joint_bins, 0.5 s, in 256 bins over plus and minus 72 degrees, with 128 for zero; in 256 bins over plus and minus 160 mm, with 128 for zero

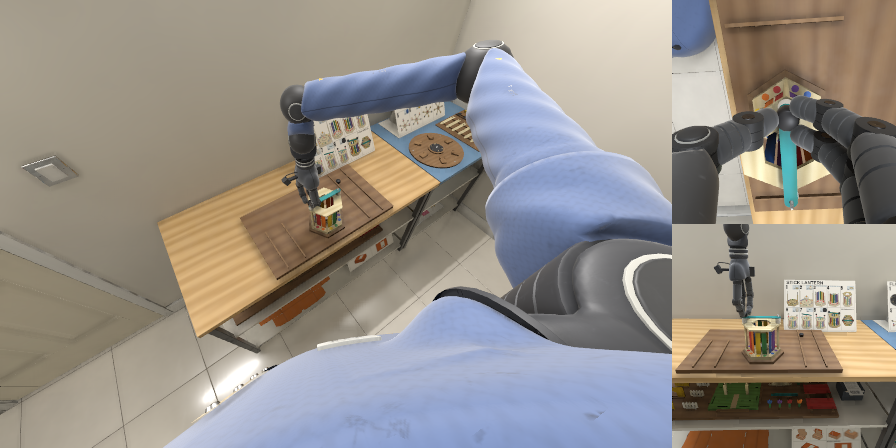R joints 86 35 -99 108 -80 -7 154, 695 -133 213, 0 0 -100, 99 16 0, 10, tips 0 -17 176, 15 15 177, -15 17 178. Torso joints 864. Base. Head -20 55. Camera 125 -30 888, 53 -19 -82, -34 -94 0

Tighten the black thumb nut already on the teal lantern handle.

128 128 128 128 128 128 128 27 128 122 129 128 132 128 128 134 129 128 128 128 128 128 128
